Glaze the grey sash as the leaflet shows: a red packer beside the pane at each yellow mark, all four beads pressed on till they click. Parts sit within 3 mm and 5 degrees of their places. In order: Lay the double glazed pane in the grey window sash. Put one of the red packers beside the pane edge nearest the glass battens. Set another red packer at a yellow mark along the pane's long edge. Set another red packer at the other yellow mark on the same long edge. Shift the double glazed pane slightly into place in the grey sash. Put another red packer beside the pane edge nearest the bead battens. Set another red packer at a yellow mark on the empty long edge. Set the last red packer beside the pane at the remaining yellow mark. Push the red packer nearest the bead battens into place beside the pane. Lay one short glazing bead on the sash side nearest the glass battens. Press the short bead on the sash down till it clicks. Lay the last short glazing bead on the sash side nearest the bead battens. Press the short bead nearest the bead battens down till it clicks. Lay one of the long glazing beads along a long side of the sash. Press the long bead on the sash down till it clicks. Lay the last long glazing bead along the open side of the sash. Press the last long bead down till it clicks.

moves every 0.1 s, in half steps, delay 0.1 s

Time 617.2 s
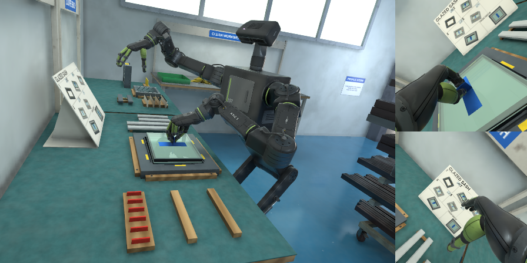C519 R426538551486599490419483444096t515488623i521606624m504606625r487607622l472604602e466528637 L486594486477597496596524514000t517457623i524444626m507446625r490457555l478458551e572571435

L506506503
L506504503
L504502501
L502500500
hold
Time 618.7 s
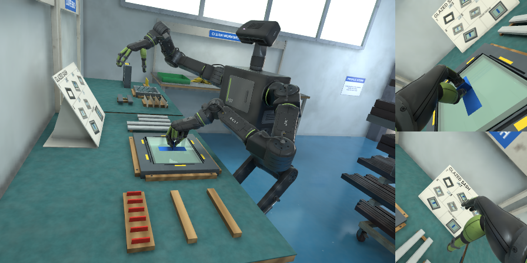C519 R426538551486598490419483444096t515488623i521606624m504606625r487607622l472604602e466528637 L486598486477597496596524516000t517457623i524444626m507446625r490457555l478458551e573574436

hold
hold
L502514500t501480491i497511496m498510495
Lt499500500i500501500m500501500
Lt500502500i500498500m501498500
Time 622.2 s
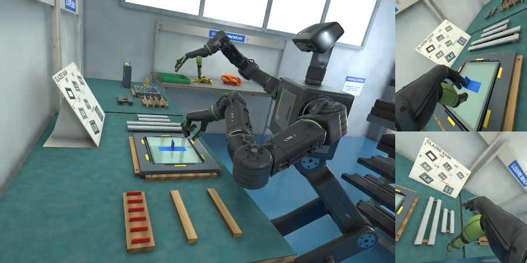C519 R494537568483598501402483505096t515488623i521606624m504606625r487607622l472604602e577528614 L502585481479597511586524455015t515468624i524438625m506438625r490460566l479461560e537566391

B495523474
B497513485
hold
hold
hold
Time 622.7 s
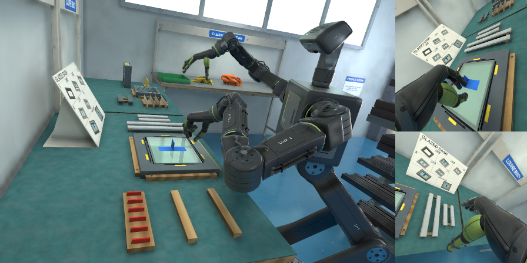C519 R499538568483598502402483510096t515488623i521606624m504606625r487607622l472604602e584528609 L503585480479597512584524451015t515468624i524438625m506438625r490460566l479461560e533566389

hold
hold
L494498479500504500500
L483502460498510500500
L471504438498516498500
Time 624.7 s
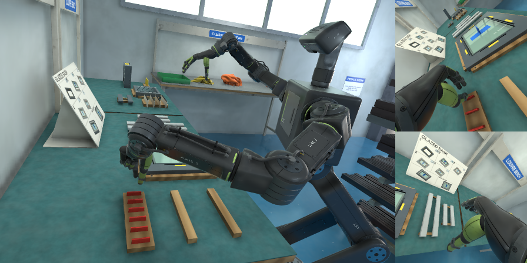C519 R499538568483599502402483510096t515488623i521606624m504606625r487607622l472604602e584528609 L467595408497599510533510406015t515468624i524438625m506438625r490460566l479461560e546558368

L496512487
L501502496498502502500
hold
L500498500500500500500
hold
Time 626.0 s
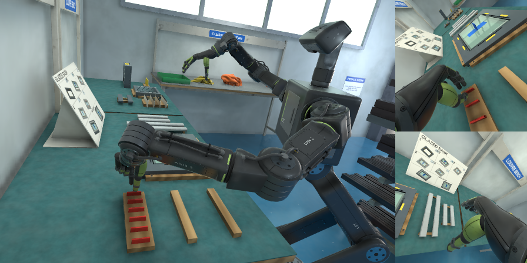C519 R499538568483599502402483510096t515488623i521606624m504606625r487607622l472604602e584528609 L466597407497600509530509405015t515468624i524438625m506438625r490460566l479461560e545558369

L499504504
L497512506
L497516504
L500516502
L502514500
L502514500
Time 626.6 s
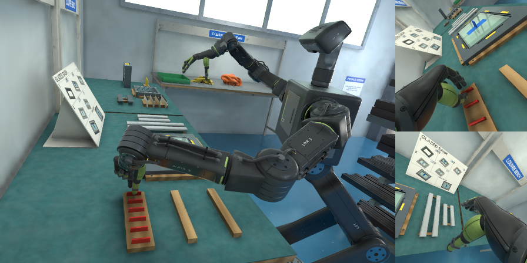C519 R499538568483599502402483510096t515488623i521606624m504606625r487607622l472604602e584528609 L465601407497600509531509405015t515468624i524438625m506438625r490460566l479461560e545560371

L502512500
L502508500
L502502500
L502500500
Lt500501500
hold
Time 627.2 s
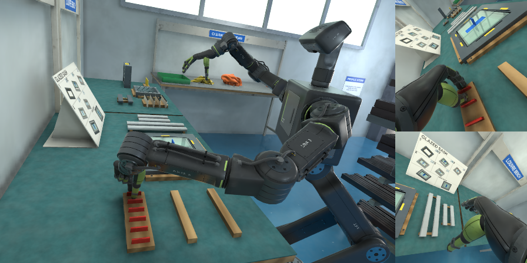C519 R499538568483598502402483510096t515488623i521606624m504606625r487607622l472604602e584528609 L465604407497600509531509405015t515468624i524438625m506438625r490460566l479461560e545561371

Lt500495500i500505500m500505500
Lt500496500
Lt500495500i500506500m500505500
Lt500496500i500506500m500505500
Lt500496500i500506500m500505500
Lt500495500m500505500
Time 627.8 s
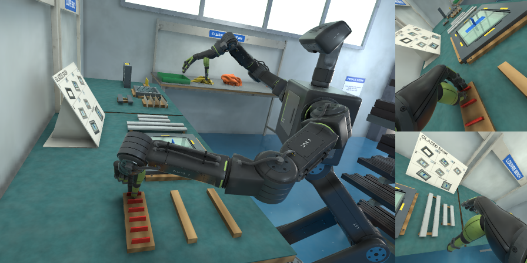C519 R499538568483598502402483510096t515488623i521606624m504606625r487607622l472604602e584528609 L465604407497600509530509405002t515463625i525446626m506446626r490460566l479461560e545561371

Lt500497499i499503499m500502499
Lt501492497i498504498m500503498r500500498l500500498
Lt501491496m500503497r500500497
L502494498t501490497i499506498m500505498r500500497l501500497
L502488500r500500497
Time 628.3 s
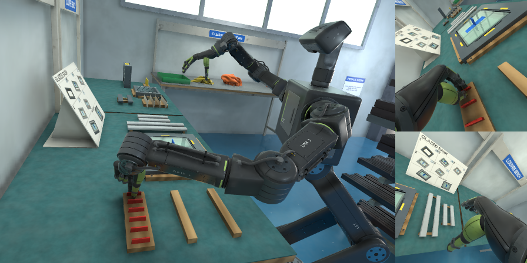C519 R499538568483599502402483510096t515488623i521606624m504606625r487607622l472604602e584528609 L465604408497600509530509405000t515461624i524446626m507446625r490460563l479461557e545561371

L502482500r500500497l501499497
L504478503
L510466514m499505497r500500497l500500498
L519454530l500500498
L530448548r500499497l500500498
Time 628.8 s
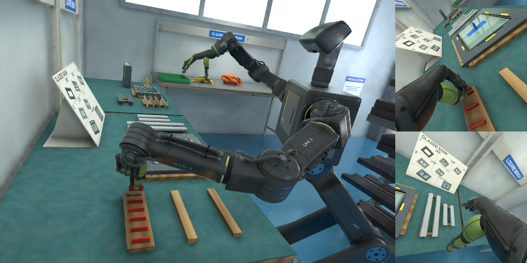C519 R499538568483599502402483510096t515488623i521606624m504606625r487607622l472604602e584528609 L467596411497600508530509405000t515462625i525447626m506447626r491460559l479460554e546558369

L539448562e513482482
L545460574500500502500r499499498l500499498
L550476581
L550488583500500500500
L550496583i498505498r500498499l500499499
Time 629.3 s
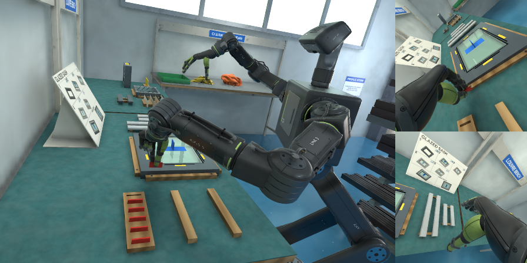C519 R499538568483598502402483510096t515488623i521606624m504606625r487607622l472604602e584528609 L479588431496600507531508405000t515462625i525447626m506447625r490459557l479459551e549556366

L550500583
L550502581
L548510578500500502500
L544518569e487506514
L533522551e490506512
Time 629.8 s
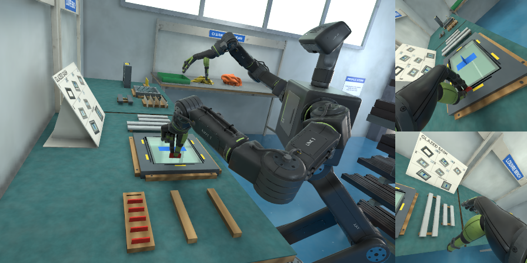C519 R499538568483599502402483510096t515488623i521606624m504606625r487607622l472604602e584528609 L492590453495600507531508405000t515462625i524447626m506447625r490457556l478458551e546558368

L519520528
L510514512
hold
hold
hold
L500500500500498502500
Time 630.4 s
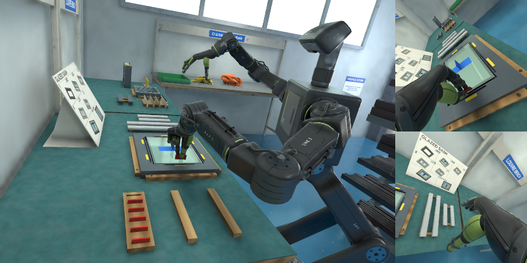C519 R499538568483599502402483510096t515488623i521606624m504606625r487607622l472604602e584528609 L494593457495600507531508405000t515462625i524447626m506447625r490457556l478458550e546560369

L502504502495496503500
L501508504493496505500
L501508504495496505500
L504508503497498506500
L504508501499500506500
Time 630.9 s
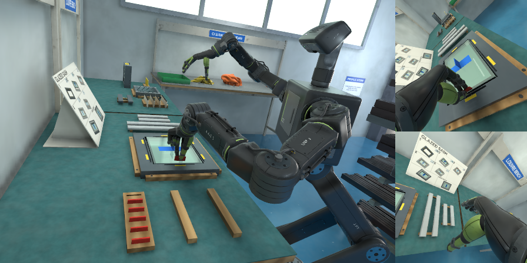C519 R499538568483599502402483510096t515488623i521606624m504606625r487607622l472604602e584528609 L494596458491600503533506406000t515462625i524447626m506447625r490457556l478458550e545560370

L502508498
L503510496
L500510498501498496500
L498508498502500490500
L498506498504500489500
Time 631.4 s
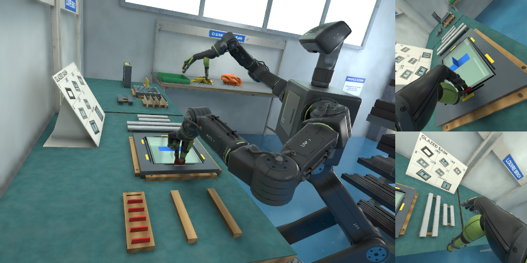C519 R499538568483598502402483510096t515488623i521606624m504606625r487607622l472604602e584528609 L494599457493600503534506406000t515462625i524447626m506447625r490457556l478458550e546561370

hold
hold
L502498500t501492497i499504498m500504498
L500500500t501496499i500502499m500502499
Lt500501500i500499500m500499500
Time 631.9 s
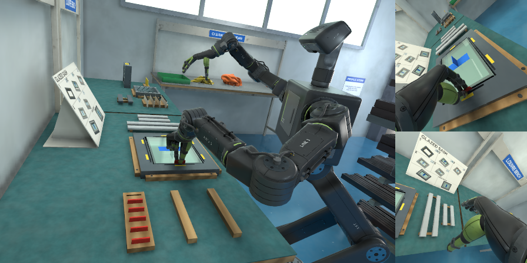C519 R499538568483598502402483510096t515488623i521606624m504606625r487607622l472604602e584528609 L494599457496600505534506406000t515462624i524447626m506446626r490457556l478458550e545562371

L502496498t500503500i500497500m500497500
L502492498t500505500i500496500m500495500
L502486498t500507500i500492500m500493500r500500503l500501503
L502480498t500504500r500501504
L499474496t500501500r500502507l501502506
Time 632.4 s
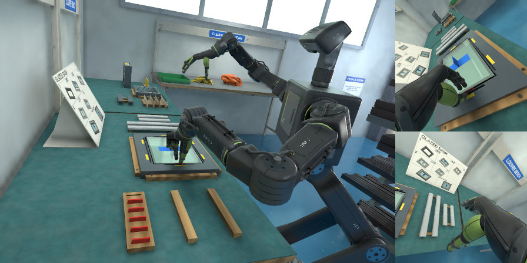C519 R499538568483599502402483510096t515488623i521606624m504606625r487607622l472604602e584528609 L494597457496600505534506406015t515469625i524439626m506439626r490458558l478459553e545561370

L492468480i499499500l500501503
L483464458r500500503
L474468434502502500500r500500502l500500502
L466478418r500500502
L462490409502502498500
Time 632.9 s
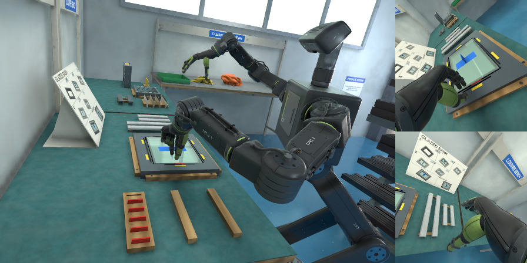C519 R499538568483598502402483510096t515488623i521606624m504606625r487607622l472604602e584528609 L488589444496600506533507406015t515468625i523438626m506438626r490459564l478460558e549557366

L460496407r500500502l500500501
L462498409e510486488
L462498409500502500500l501500501
L462500409
L462506411502502500500
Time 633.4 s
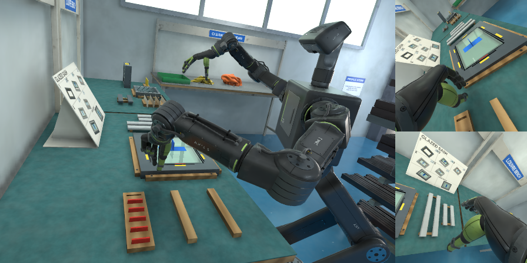C519 R499538568483598502402483510096t515488623i521606624m504606625r487607622l472604602e584528609 L477589419497600507532508405015t515468625i523438626m506438626r490459566l479460559e551555363

L463520414l500501501
L468536421
L473544436500502500500
L482544454
L492536478
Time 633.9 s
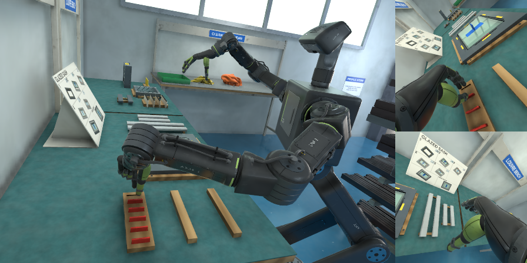C519 R499538568483598502402483510096t515488623i521606624m504606625r487607622l472604602e584528609 L468599400497600509530509405015t515468625i523438626m506438626r490459566l479461560e548558367

L499526494
L502516500
L502510500
hold
hold
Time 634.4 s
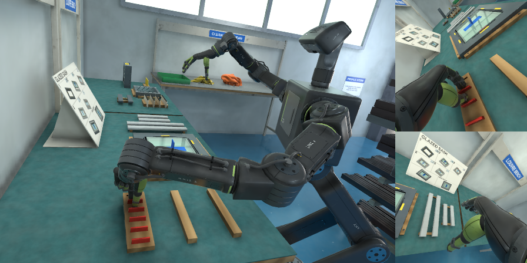C519 R499538568483598502402483510096t515488623i521606624m504606625r487607622l472604602e584528609 L468604399497600508530509405015t515468624i523438626m506438626r490459566l479461560e548560368

Lt500495500i500506500m500506500
hold
Lt500495500i500506500m500506500
Lt500495500i500506500m500506500
Lt500495500i500506500m500506500
L502500500i500502499m500501499
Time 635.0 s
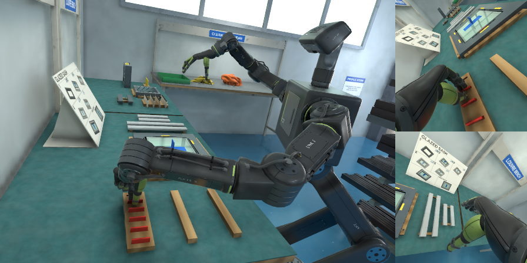C519 R499538568483599502402483510096t515488623i521606624m504606625r487607622l472604602e584528609 L468604399497600508530509405002t515462625i524445626m507446626r490459566l479461560e547560368

Lt500495498i499504498m500503498r500500499l500500499
Lt501490496i499505497m499505497r500500497l501500497
Li499504498
L502496498i499503498r500500497l501499497
L502490498i499503498r500500497l501500497
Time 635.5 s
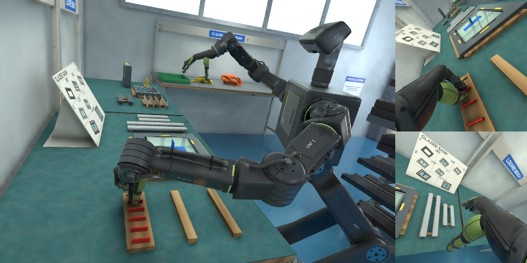C519 R499538568483599502402483510096t515488623i521606624m504606625r487607622l472604602e584528609 L468604399497600508530509405000t515462625i523448626m506447625r490459563l479461557e547560368

L502484498i500503498m500503498r500500497l500500498
L502476502500498500500i500503498r500500497l500500498
L501464518500488500500
L497452536500476500500i499501499r500500497l500499498e513480484
L496450552500468500500
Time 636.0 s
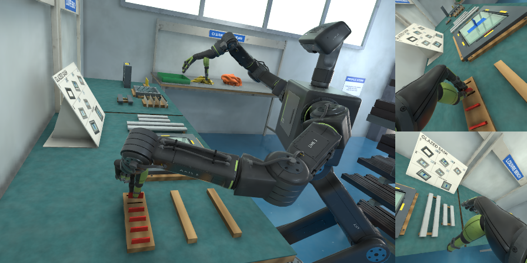C519 R499538568483598502402483510096t515488623i521606624m504606625r487607622l472604602e584528609 L467596403497600508539509408000t514463625i523449626m506446625r491460559l479460553e549557366

L496454564500464500500
L495466572500464500500i500501499r499499498l500499499
L492476576500464502500
L493486582500462502500
L494494586502462500500i500501499r500498499l500499499
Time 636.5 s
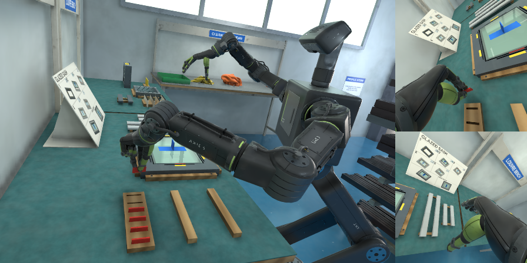C519 R499538568483599502402483510096t515488623i521606624m504606625r487607622l472604602e584528609 L465588422494600505568508427000t514462625i523449626m506446625r490459557l478459552e549554366

L494496586502464500500
L492498588500462500500
L492498588500462500500e455500546
L492498588500462502500e454498552
L494498586500462502500
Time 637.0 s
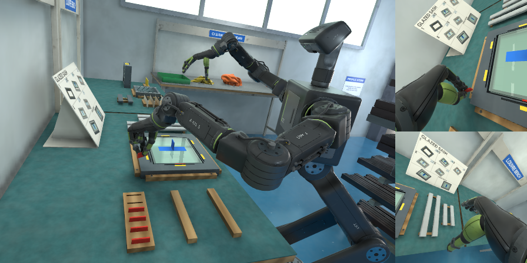C519 R499538568483599502402483510096t515488623i521606624m504606625r487607622l472604602e584528609 L462588447492600503589509455000t514462625i523449626m506446625r490457556l478458551e538555377

L494498586500462500500
L492498586500462500500
L490498586500464502500
L492498586500464502500
L494498586500462500500e464494605
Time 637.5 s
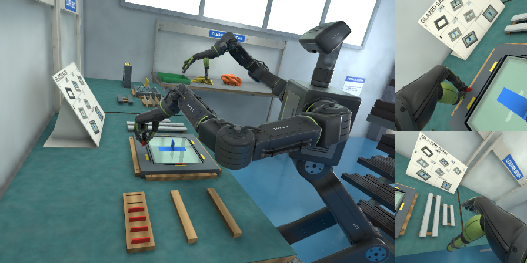C519 R499538568483599502402483510096t515488623i521606624m504606625r487607622l472604602e584528609 L460588471491600500599509489000t514462625i523449626m506446625r490457556l478458551e525556400

L493500580500464500500t503490497i499501499e472492607
L494502574498464502500e480490608
L495512568498466502500
L495516562500470502500
L497524546500476500500
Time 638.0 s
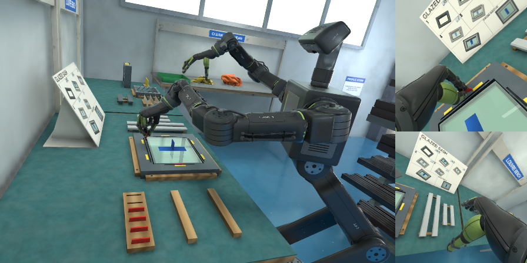C519 R499538568483599502402483510096t515488623i521606624m504606625r487607622l472604602e584528609 L458591492491600497597509522000t515462625i523449626m506446625r490457556l478458551e521555429

L498524530500482500500
L499514514500490502500
hold
hold
hold
